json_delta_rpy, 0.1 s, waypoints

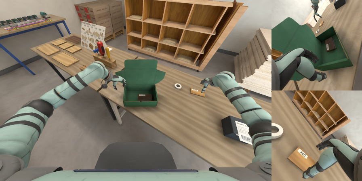R 549 -515 78, 0 0 -100, 91 -41 0, 81, tips 12 -8 104, 18 86 105, 3 86 105. L 499 108 137, 0 0 -100, -50 87 0, 44, tips 12 -11 105, 17 -67 105, 4 -68 105. Base. Head 0 49. Camera 93 -1 610, 62 0 -78, 0 -100 0

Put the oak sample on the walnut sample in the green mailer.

{"right": {"position": {"x": 0.0, "y": 0.0, "z": -45.0}, "rotation": {"roll": 0.0, "pitch": 0.1, "yaw": 0.0}, "grip": 0.90, "thumb": {"thumb_x": 0.0, "thumb_y": 10.7, "thumb_z": 1.6}, "index": {"index_x": 0.0, "index_y": -3.9, "index_z": 0.6}, "middle": {"middle_x": 0.0, "middle_y": -2.6, "middle_z": 0.0}}, "left": {"position": {"x": 0.3, "y": 0.6, "z": -0.3}, "rotation": {"roll": -0.1, "pitch": 0.0, "yaw": 0.0}, "thumb": {"thumb_x": 0.1, "thumb_y": 0.0, "thumb_z": 0.0}, "index": {"index_x": 0.0, "index_y": -0.2, "index_z": 0.0}, "middle": {"middle_x": 0.2, "middle_y": -0.9, "middle_z": -0.1}}, "base": {"forward": 0.1, "left": 0.0, "turn_left": 0.0}, "head": {"pan": 0.6, "tilt": 0.0}}
